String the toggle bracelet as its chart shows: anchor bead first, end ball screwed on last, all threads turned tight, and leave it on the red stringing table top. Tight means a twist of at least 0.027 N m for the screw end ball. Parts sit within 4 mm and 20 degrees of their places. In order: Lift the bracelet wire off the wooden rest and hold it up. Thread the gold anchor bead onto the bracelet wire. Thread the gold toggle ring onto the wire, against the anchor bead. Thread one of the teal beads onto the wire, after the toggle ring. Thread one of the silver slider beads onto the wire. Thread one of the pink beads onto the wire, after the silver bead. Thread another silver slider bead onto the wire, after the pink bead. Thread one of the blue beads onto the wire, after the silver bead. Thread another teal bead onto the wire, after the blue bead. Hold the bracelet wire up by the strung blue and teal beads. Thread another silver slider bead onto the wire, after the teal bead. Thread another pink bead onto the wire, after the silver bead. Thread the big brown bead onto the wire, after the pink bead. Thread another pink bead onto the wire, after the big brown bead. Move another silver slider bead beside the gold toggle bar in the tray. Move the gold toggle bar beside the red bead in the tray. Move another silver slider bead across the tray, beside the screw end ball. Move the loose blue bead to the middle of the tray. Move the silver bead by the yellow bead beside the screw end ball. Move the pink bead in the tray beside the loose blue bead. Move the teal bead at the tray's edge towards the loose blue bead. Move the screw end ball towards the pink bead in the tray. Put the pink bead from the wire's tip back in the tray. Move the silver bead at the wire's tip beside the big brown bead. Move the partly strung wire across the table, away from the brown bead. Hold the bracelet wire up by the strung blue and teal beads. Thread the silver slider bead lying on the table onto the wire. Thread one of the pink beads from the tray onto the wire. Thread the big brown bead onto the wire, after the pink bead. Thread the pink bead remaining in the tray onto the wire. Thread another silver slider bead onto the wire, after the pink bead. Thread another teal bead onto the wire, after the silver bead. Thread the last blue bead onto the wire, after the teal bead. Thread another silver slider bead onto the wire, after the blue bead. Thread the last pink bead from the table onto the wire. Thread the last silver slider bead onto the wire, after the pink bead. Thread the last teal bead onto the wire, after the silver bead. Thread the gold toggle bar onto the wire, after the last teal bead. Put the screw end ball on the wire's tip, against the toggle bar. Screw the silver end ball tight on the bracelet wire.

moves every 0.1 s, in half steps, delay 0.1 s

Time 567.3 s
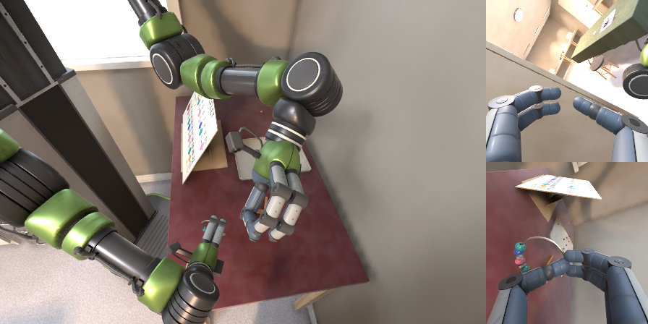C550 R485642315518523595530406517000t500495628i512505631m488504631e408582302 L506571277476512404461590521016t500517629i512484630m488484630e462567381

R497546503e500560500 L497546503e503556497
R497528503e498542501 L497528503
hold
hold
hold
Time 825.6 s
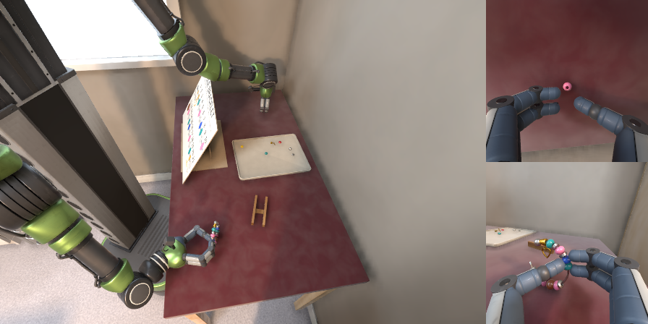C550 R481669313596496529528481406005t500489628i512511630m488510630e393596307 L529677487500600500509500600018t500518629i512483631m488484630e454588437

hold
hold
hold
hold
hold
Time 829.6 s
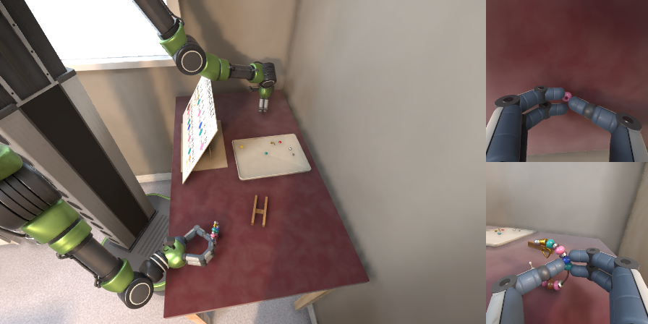C550 R481669313596496529528481406005t500489628i512511630m488510630e392596307 L528679487500600497510503599002t500510628i512489631m488494630e454588438

L497490500
hold
Rm500496498
hold
hold
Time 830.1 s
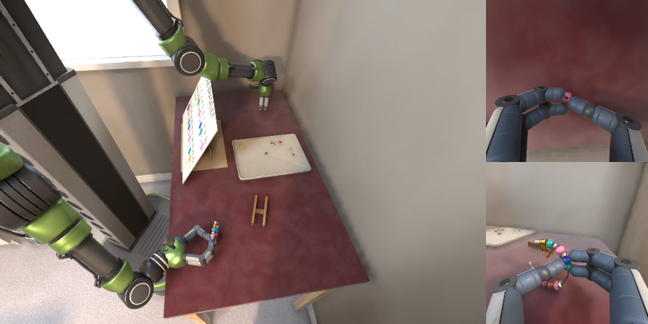C550 R481669313596496529528481406005t500489628i512511630m488510630e393596307 L528676487499600497510503599002t500510628i512489631m488494630e453589437

hold
hold
hold
hold
hold
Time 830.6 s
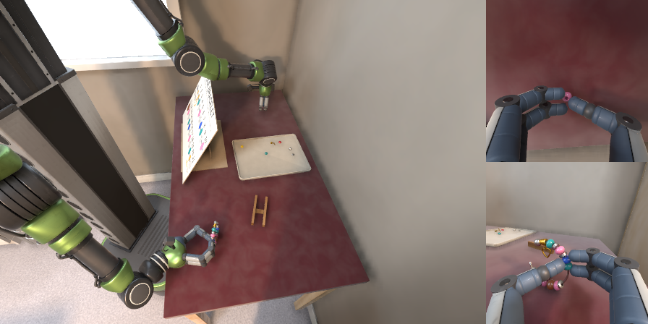C550 R481669313596496529528481406005t500489628i512511630m488510630e393596307 L528676487499600497510503599002t500510628i512489631m488494630e453589437

hold
hold
hold
hold
hold
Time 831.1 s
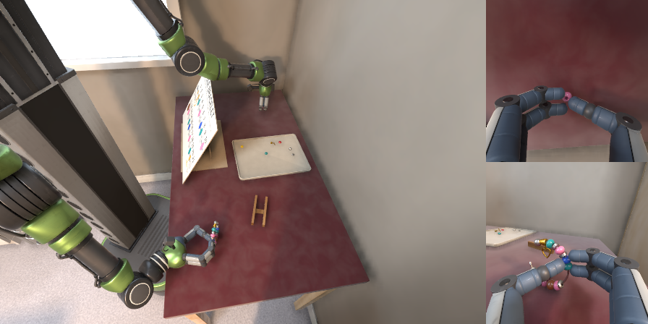C550 R481669313596496529528481406005t500489628i512511630m488510630e393596307 L528676487499600497510503599002t500510628i512489631m488494630e453589437

hold
hold
hold
hold
Lt500499500i500505497
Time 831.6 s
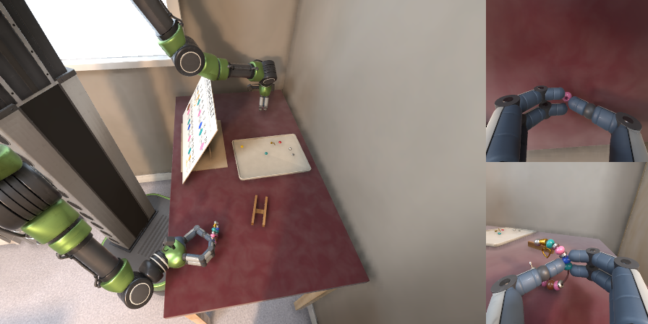C550 R481669313596496529528481406005t500489628i512511630m488510630e393596307 L528676487499600497510503599002t500510628i512489631m488494630e453589437

L499496498500502500500
L499488496498508501500
L498478488495518504500
L499460473494532505500
L498442453491542505500
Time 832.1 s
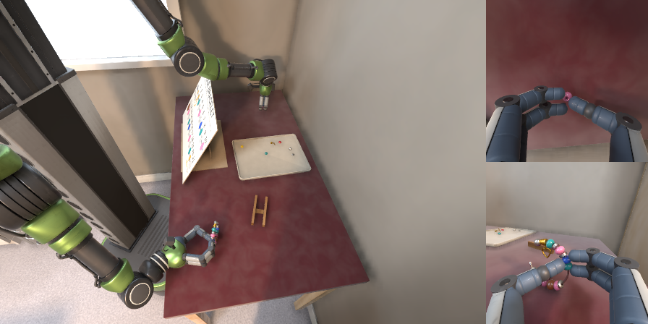C550 R481669313596496529528481406005t500489628i512511630m488510630e393596307 L528675486498600495515505599002t500511629i512489631m488494630e453589437

L495428427489546506500
L492422404488548504500
L491422387488546504500
L490426375490546503500
L486432368488542502500
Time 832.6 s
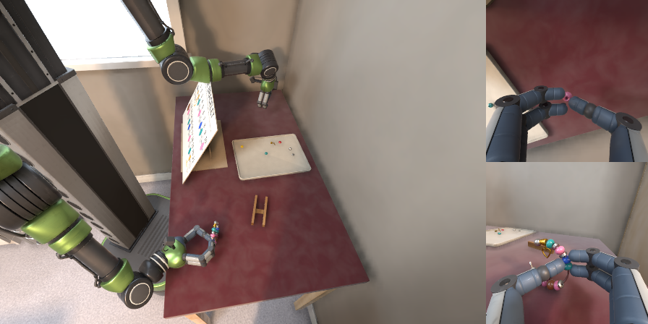C550 R481669313596496529528481406005t500489628i512511630m488510630e393596307 L527662470493599490543512590002t500511629i512489631m488494630e444593431

L482440363490540500500
L480448360490538500500
L477456359490536500500
L476462358489534499500
L473468358489532499500
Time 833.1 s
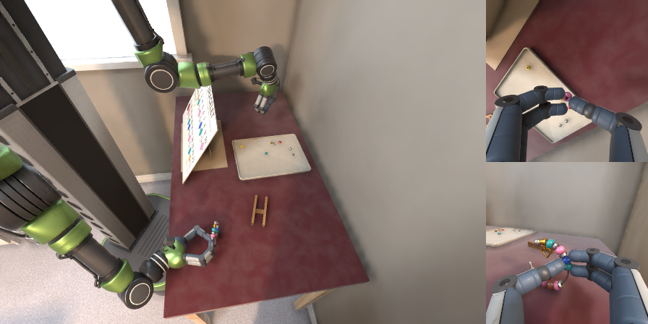C550 R481669313596496529528481406005t500489628i512511630m488510630e393596307 L524651444490599487564516575002t500511629i512489631m488494630e434596424

L472474356489532499500
L469478356490532498500
L466484355489532496500
L463490355489532496500
L462496356488530494500
